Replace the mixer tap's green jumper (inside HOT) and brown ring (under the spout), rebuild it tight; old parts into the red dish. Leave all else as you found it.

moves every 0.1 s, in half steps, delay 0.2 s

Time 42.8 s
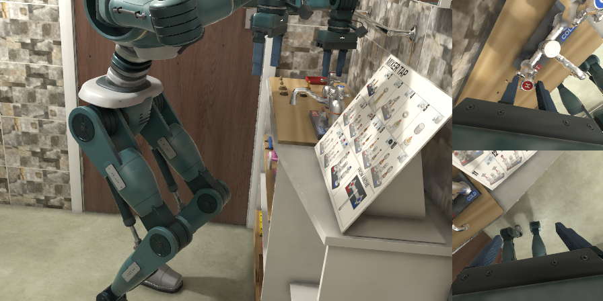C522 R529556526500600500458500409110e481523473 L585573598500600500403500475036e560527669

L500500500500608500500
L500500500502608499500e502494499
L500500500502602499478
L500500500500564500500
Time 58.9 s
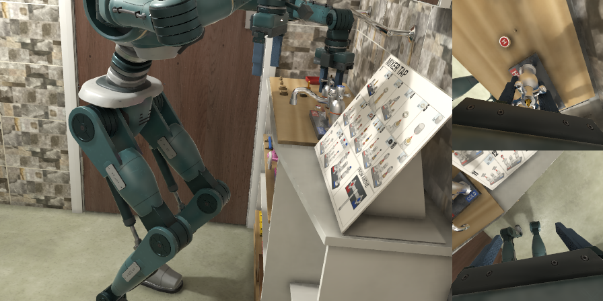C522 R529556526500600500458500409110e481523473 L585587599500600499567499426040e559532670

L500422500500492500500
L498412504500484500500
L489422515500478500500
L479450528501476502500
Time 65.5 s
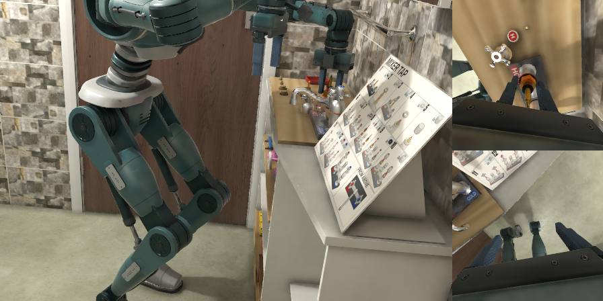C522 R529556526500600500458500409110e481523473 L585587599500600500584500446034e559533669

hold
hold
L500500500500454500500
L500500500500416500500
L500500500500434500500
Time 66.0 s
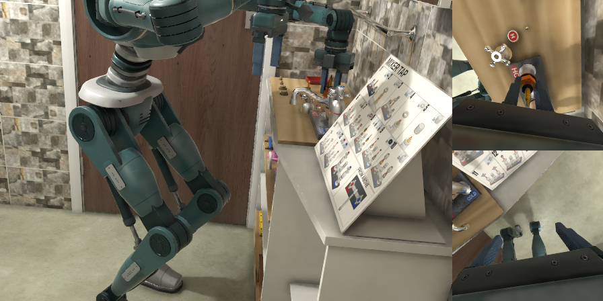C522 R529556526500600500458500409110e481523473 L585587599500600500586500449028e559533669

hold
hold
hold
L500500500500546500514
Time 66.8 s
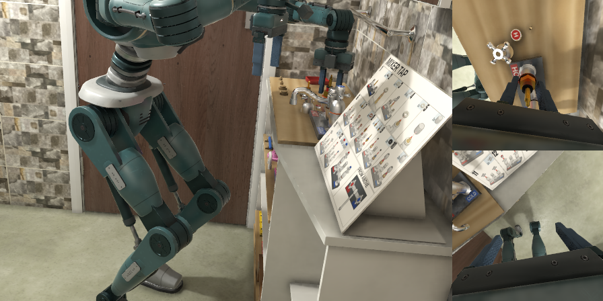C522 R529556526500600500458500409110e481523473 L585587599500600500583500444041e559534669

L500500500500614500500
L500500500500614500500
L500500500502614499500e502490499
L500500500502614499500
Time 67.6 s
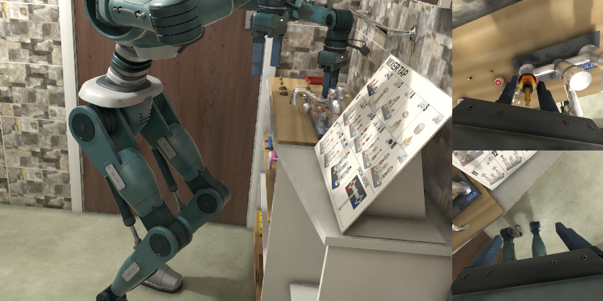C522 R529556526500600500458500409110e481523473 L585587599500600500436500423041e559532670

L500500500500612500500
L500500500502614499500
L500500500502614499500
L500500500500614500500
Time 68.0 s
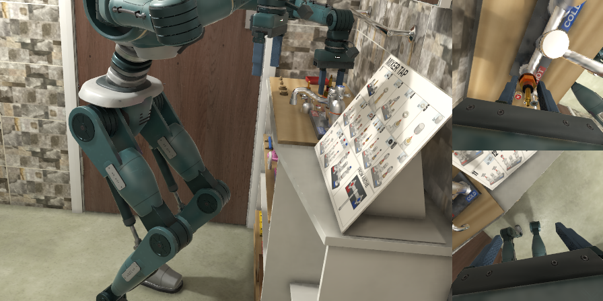C522 R529556526500600500458500409110e481523473 L585587599500600500400500496041e560531670

L500500500501614502500e502490499
L500500500502614499500
L500498500502606499476
L500500500500564500500
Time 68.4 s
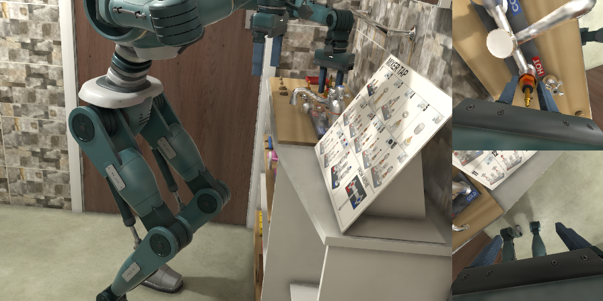C522 R529556526500600500458500409110e481523473 L585587599500600500431500572041e560531670

L500502500500514500500
L500500500500454500500
L500500500500410500500
L500500500500390500500e500498500
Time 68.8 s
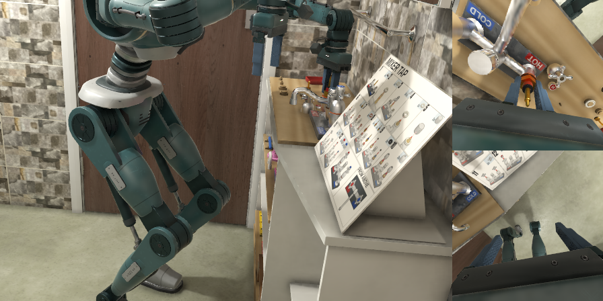C522 R529556526500600500458500409110e481523473 L585587599500600500458500591028e560530670

L500500500500386500500
L500500500497386500500
L500500500497388500500
L500500500500388500500
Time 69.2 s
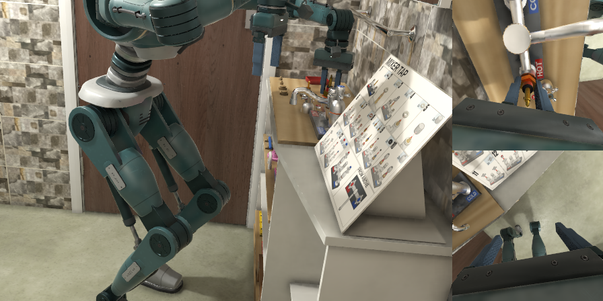C522 R529556526500600500458500409110e481523473 L585587599500600500406500533028e560530669

L500500500500386500500e500498500
L500500500499386498500
L500500500499386498500
L500500500499388498500
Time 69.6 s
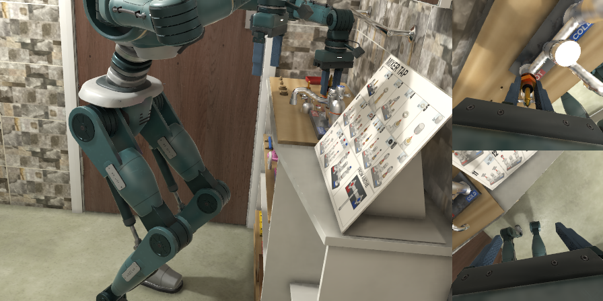C522 R529556526500600500458500409110e481523473 L585587599500600500417500443028e560531669

L500500500499388498500e500500500
L500500500499388498500
L500500500499386498500
L500500500499386498500
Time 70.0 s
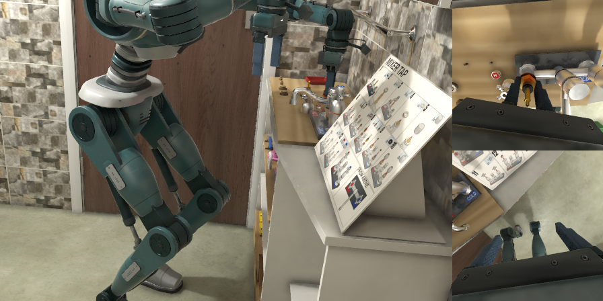C522 R529556526500600500458500409110e481523473 L585587599500600501476500403028e560532669

L500500500499386498500e498502504
L500500500499388498500
L500500500499388498500
L500500500499386498500e498502504
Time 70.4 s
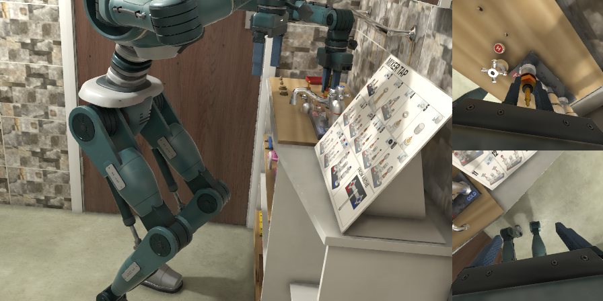C522 R529556526500600500458500409110e481523473 L585587599500600500556500417028e560533669

L500500500499394498500
L500500500499432498500
hold
L500500500499496498500
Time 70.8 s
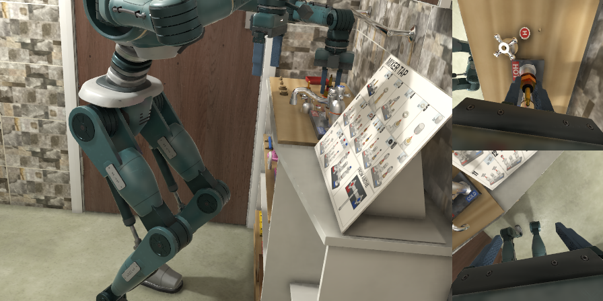C522 R529556526500600500458500409110e481523473 L585587599500600501598500480028e559534669

hold
hold
L500500500499548498514
L500500500499594498513
L500500500499612498500e500492503
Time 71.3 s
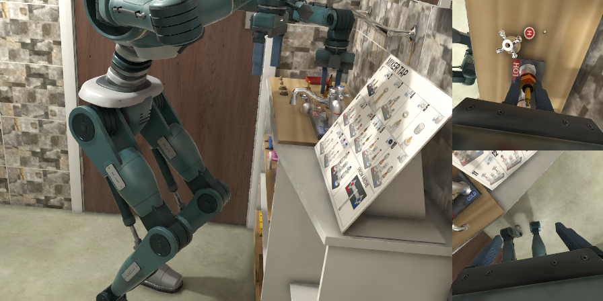C522 R529556526500600500458500409110e481523473 L585587599500600500598500481028e559534669

L500502500500612500500
L500500500500614500500
L500500500500614500500
L501500502502614499500e502492499
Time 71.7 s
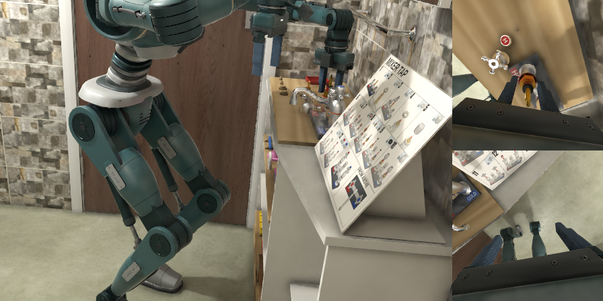C522 R529556526500600500458500409110e481523473 L585587599500600500562500421042e559533670

L501500502502614499500
L500498500500614500500
L499500498500614500500
L500500500500614500500
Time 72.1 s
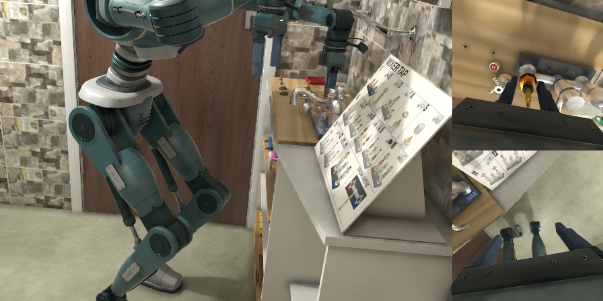C522 R529556526500600500458500409110e481523473 L586587599500600500483500401041e559532670

L500500500502614499500e502490499
L500500500502612499500
L500500500500612500500
L500500500501612502500
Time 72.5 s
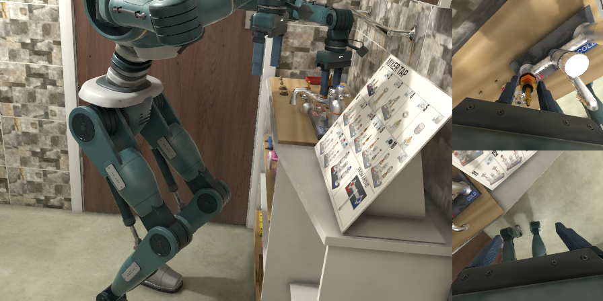C522 R529556526500600500458500409110e481523473 L585587599500600500415500447041e559532670

L500500500502614499500
L499500498502616499500e502494496
L500500500500614500500
L500500500500614500500
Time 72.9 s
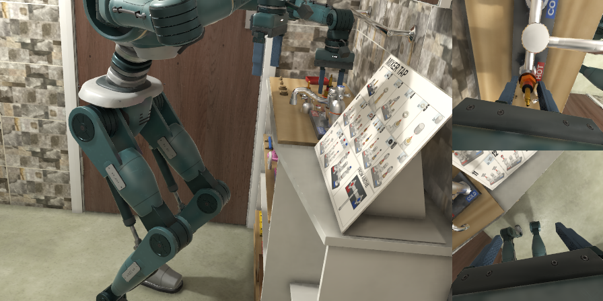C522 R529556526500600500458500409110e481523473 L585587599500600500404500528041e560531670

L501502502502604499476
L500500500502564499500
L500500500500514500500
L500500500498456501500e500494503
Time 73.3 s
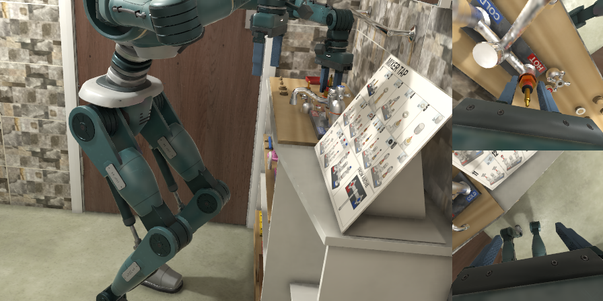C522 R529556526500600500458500409110e481523473 L586587599500600500454500589037e560531670

L500500500498410501500
L500500500500388500500
L500500500498388501500
L500500500498388501500
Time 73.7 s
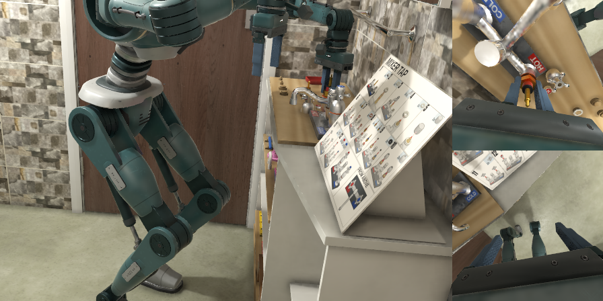C522 R529556526500600500458500409110e481523473 L585587599500600500435500576028e560530670

L500500500497386500500e500496500
L500500500497386500500
L500500500497386500500
L500500500499386498500
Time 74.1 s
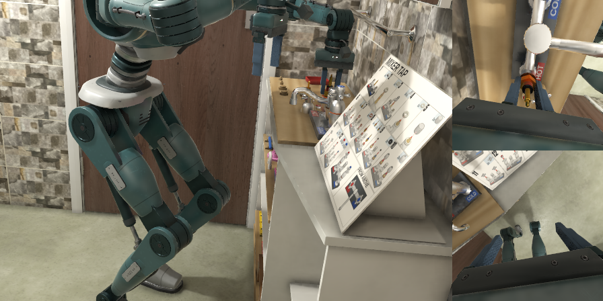C522 R529556526500600500458500409110e481523473 L585587599500600501400500503028e560531669

L500500500499388498500
L500500500499386498500e500500500
L500500500499388498500
L500500500499388498500
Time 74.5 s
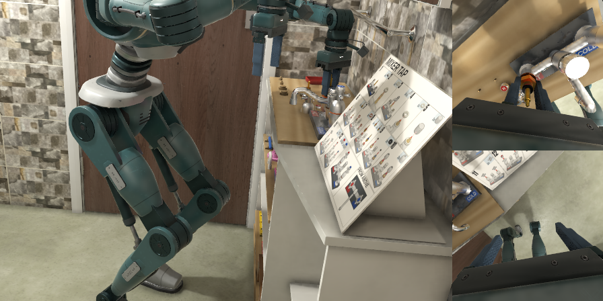C522 R529556526500600500458500409110e481523473 L585587599500600501431500428028e560532669

L500500500499386498500
L500500500499386498500e498502504
L500500500499386498500
L500500500499388498500
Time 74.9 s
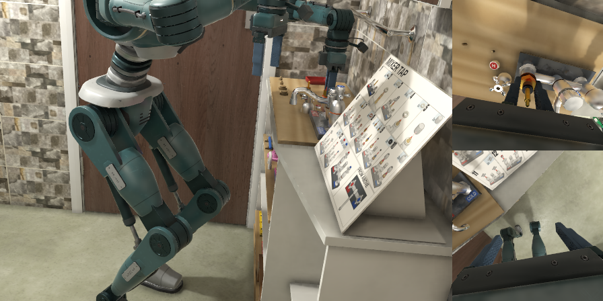C522 R529556526500600500458500409110e481523473 L585587599500600500518501402028e560533669

L501500502499388498500e498502504
L500500500499386498500
L500500500499392498500
L500500500499432498500
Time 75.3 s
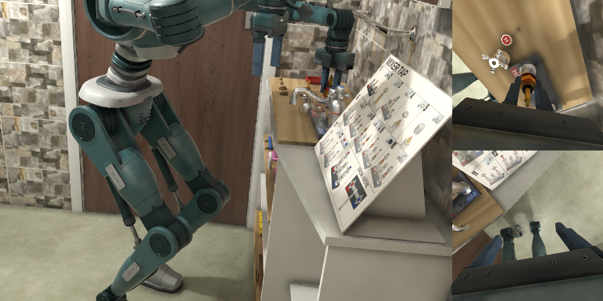C522 R529556526500600500458500409110e481523473 L585587599499600500578501438028e559533669

hold
hold
hold
L501500502499546498515e500492503
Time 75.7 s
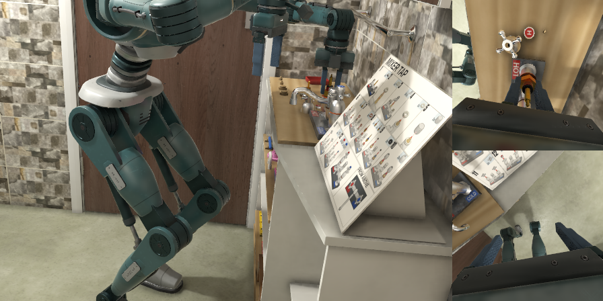C522 R529556526500600500458500409110e481523473 L585587598499600500599501484028e559534669

L501500502500592497513
L500500500500612497500
L500500500500614500500
L500498500500614500500
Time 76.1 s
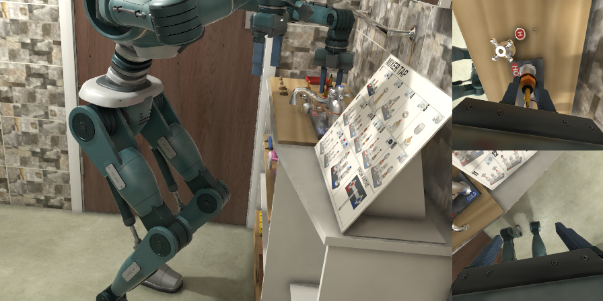C522 R529556526500600500458500409110e481523473 L585587599500600500588500453037e559533669

L500498500500614500500e501488502
L500500500500612500500
L500500500502614499500
L500500500500612500500
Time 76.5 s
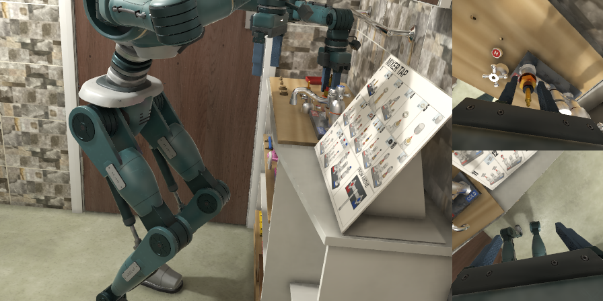C522 R529556526500600500458500409110e481523473 L585587599500600500524500403041e559532670

L500500500501614502500
L500500500502612499500e500496500
L499500498502614499500
L500500500500614500500
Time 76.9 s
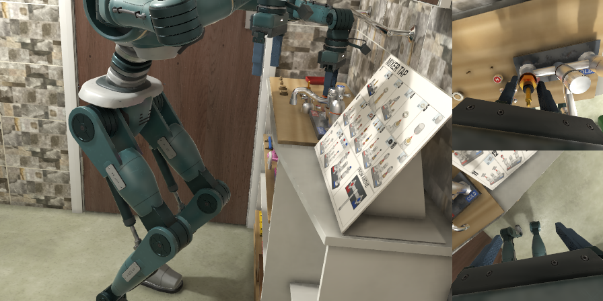C522 R529556526500600500458500409110e481523473 L586587599500600500444500417041e559532670

L502502499501614502500e502492499
L500500500500612500500
L500498500502612499500
L500500500502612499500
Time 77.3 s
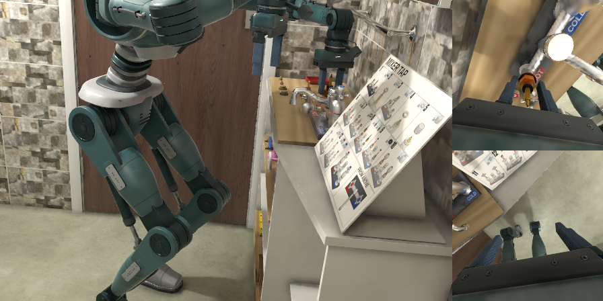C522 R529556526500600500458500409110e481523473 L585587599500600500401500487041e560531670

L500500500500614500500
L500500500500614500500e500496500
L500500500500606500476
L500500500500566500500
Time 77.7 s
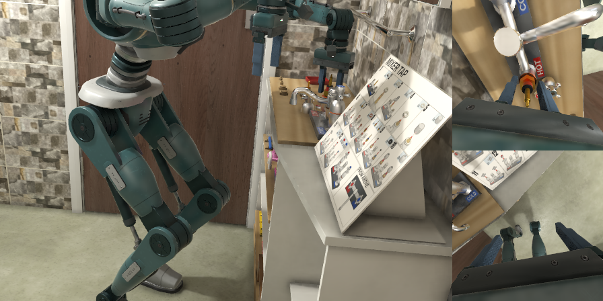C522 R529556526500600500458500409110e481523473 L585587599500600500423500564041e560531670

L500500500500514500500
L500500500500454500500
L500500500500410500500e500500500
L500500500500390500500
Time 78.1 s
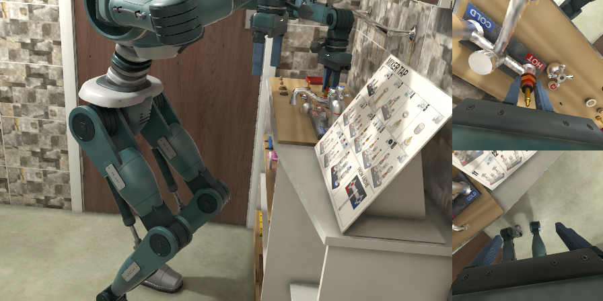C522 R529556526500600500458500409110e481523473 L585587599500600500462500592028e560530670

L500500500500388500500
L500500500500386500500e500500500
L500500500500388500500
L500500500500386500500
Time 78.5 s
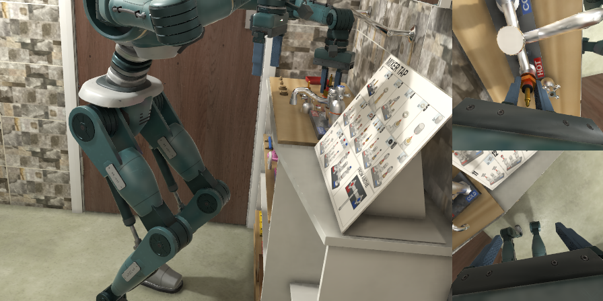C522 R529556526500600500458500409110e481523473 L585587599500600500410500543028e560531670

L500500500500386500500
L500500500499386498500e500500500
L500500500499388498500
L500500500499386498500
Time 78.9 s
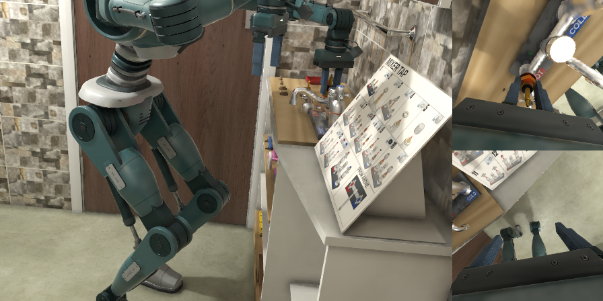C522 R529556526500600500458500409110e481523473 L585587599500600500408500462028e560532669

L500500500499386498500e500500500
L500500500499388498500
L500500500499388498500
L500500500499386498500
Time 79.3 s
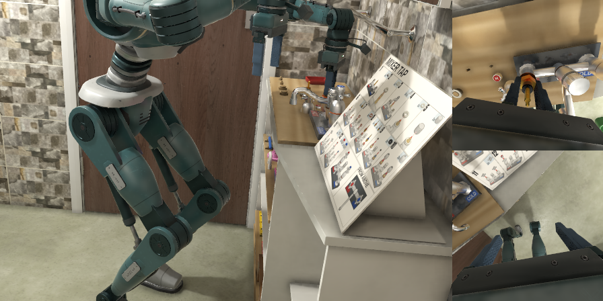C522 R529556526500600500458500409110e481523473 L585587599500600500466500406028e560532669

L500500500497386500500e500500500
L500500500497388500500
L500500500499388498500
L500500500497386500500
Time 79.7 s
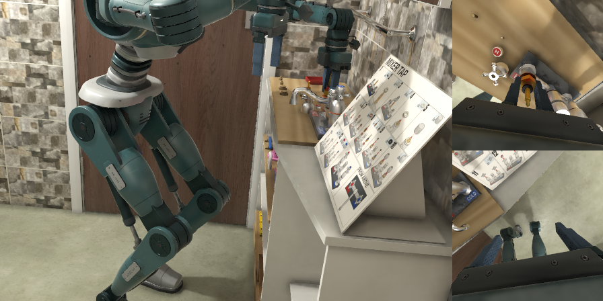C522 R529556526500600500458500409110e481523473 L585587599500600500547500412028e560533669

L500500500497394500500e498502504
L500500500499432498500
hold
hold
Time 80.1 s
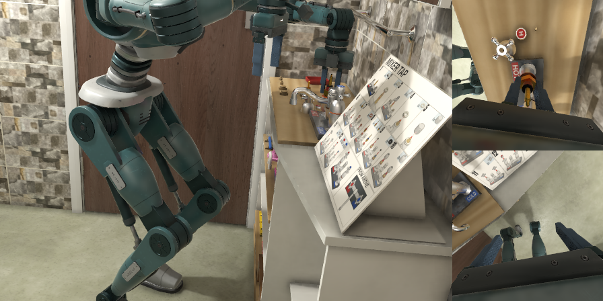C522 R529556526500600500458500409110e481523473 L585587599500600500596500473028e559533669

hold
L500500500499546498515
L500500500499592498513
L501500502500612500500
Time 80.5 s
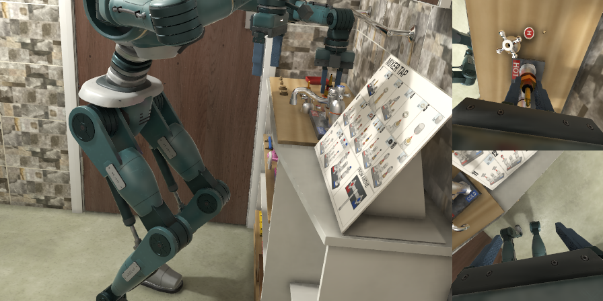C522 R529556526500600500458500409110e481523473 L585587599500600500599500484028e559533669

L500500500500614500500e500492503
L500500500500614500500
L500498500500612500500
L500500500502612499500
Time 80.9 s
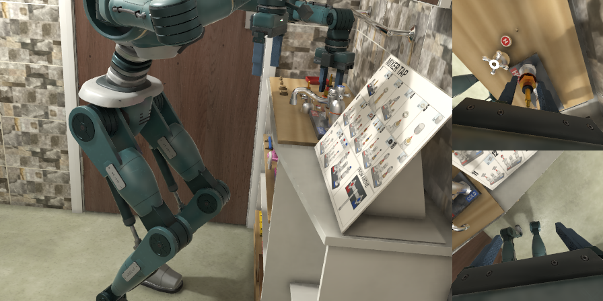C522 R529556526500600500458500409110e481523473 L585587599500600500561500421041e559533670

L500502500502614499500e502492499
L500502500500614500500
L500498500500614500500
L500498500500612500500
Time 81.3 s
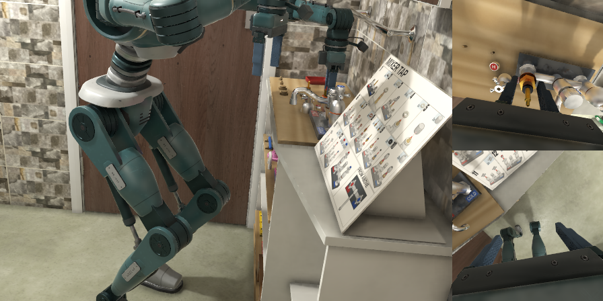C522 R529556526500600500458500409110e481523473 L585587599501600500483500401041e559532670

L500500500503612500500
L500502500503612500500e502490499
L500500500500614500500
L500498500500614500500
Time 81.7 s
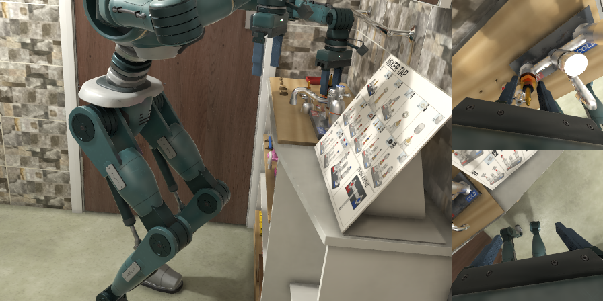C522 R529556526500600500458500409110e481523473 L585587599500600500410500456041e560531669

L500500500500614500500
L500502500500614500500
L500500500502614499500e500494500
L500500500502614499500
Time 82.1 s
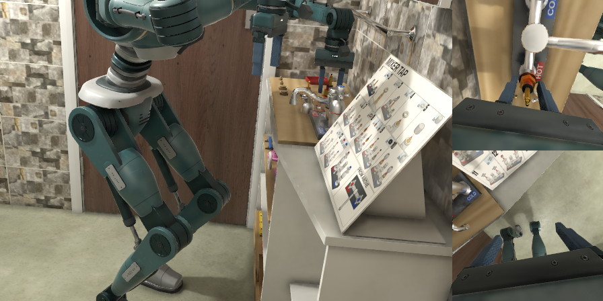C522 R529556526500600500458500409110e481523473 L585587599500600500404500527041e560531670

L502500499500606500476
L500500500500564500500
L500500500500512500500
L500500500500456500500
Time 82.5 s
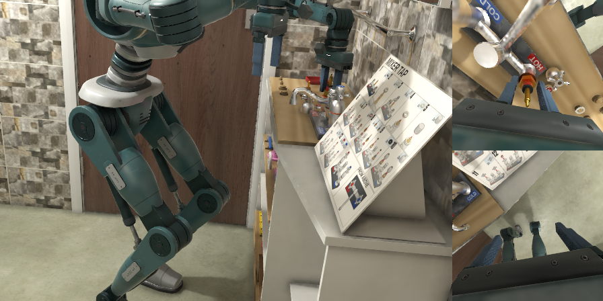C522 R529556526500600500458500409110e481523473 L585587599500600500455500589036e560530670

L500500500500410500500e500500500
L500500500500390500500
L500500500500388500500
L500500500500388500500e500500500
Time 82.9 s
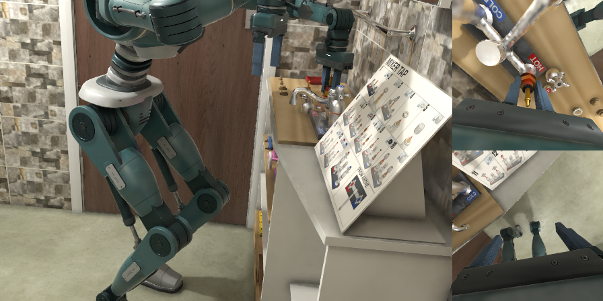C522 R529556526500600500458500409110e481523473 L586587599500600500435500576028e560531670

L500500500499386498500
L500500500499386498500
L500500500499386498500e500502500
L500500500499386498500
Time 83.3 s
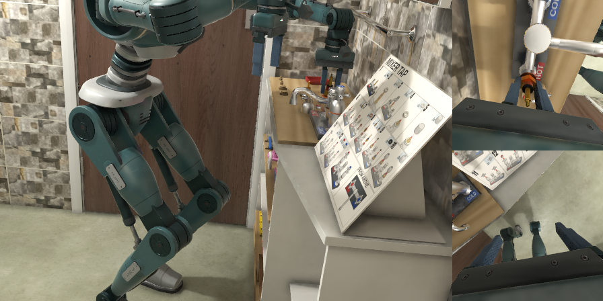C522 R529556526500600500458500409110e481523473 L585587599500600500400500503028e560531669

L500500500499388498500
L500500500499388498500e498502504
L500500500499388498500
L500500500499386498500
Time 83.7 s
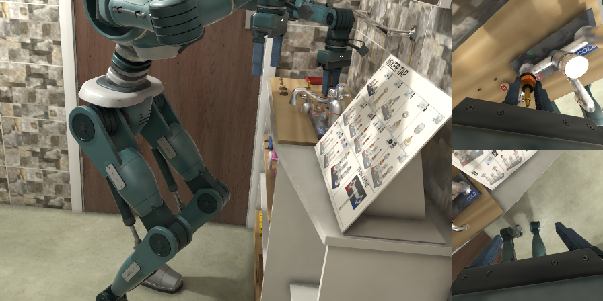C522 R529556526500600500458500409110e481523473 L585587599500600501431500428028e560532669

L500500500499388498500e500500500
L500500500499386498500
L501500502499388498500
L501500502499386498500
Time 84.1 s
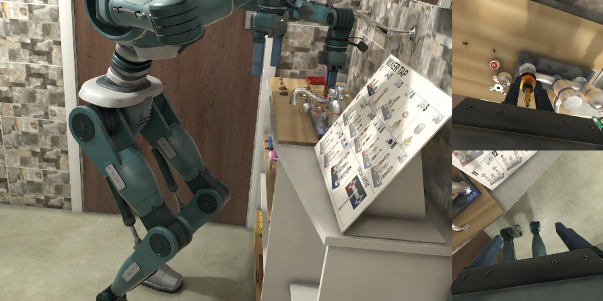C522 R529556526500600500458500409110e481523473 L585586599499600500517500401028e560532669

L501500502500386497500e500500500
L501500502500386497500
L501500502500394497500
L501500502500434497500
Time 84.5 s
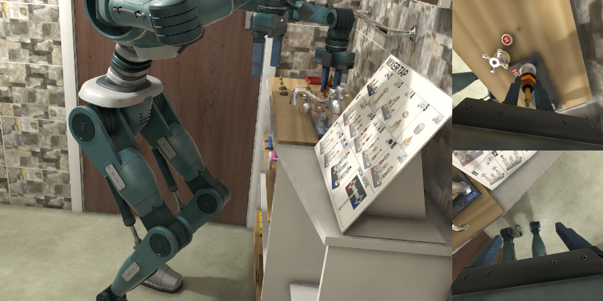C522 R529556526500600500458500409110e481523473 L585586598499600500579501438028e560533669

hold
L501500502500496497500
hold
hold
